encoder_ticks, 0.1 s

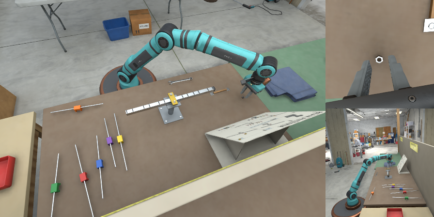R joints -38 34 60 0 86 -54, 788 569 39, 0 0 -100, -100 -3 0, 30. Camera 1066 -163 788, -46 25 -85, 44 90 3
1614,2433,2729,2045,3027,1436,30

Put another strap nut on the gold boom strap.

1612,2437,2733,2046,3017,1435,30
